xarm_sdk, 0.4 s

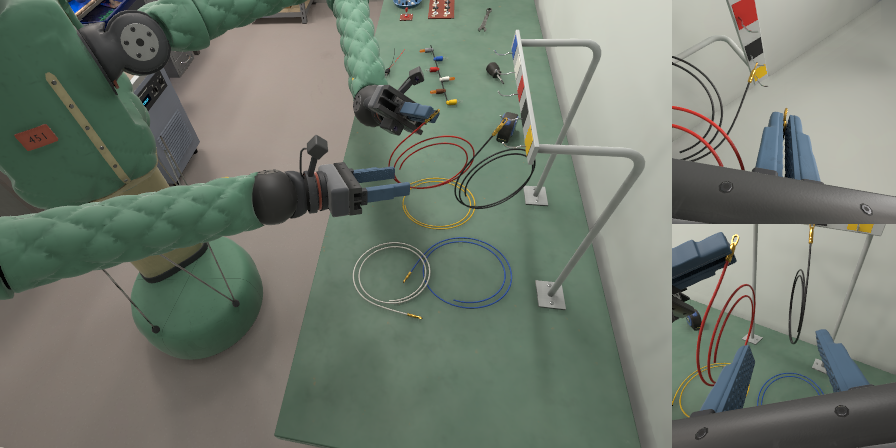R 764 432 277, 41 90 -16, 88 -34 35, 60. L 729 541 335, 88 -15 45, -44 -61 66, 5. Camera 1102 114 764, -54 30 -79, 60 79 -11
right.set_servo_cartesian([764.5, 431.7, 276.7, 114.1, -67.5, 133.2])
right.set_gripper_position(460)
left.set_servo_cartesian([728.8, 541.1, 335.0, 55.7, -37.1, 102.7])
left.set_gripper_position(36)

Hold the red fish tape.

right.set_servo_cartesian([714.7, 442.3, 271.7, 147.7, -72.3, 96.9])
left.set_servo_cartesian([764.6, 582.3, 362.2, 56.6, -21.1, 104.9])
left.set_gripper_position(0)
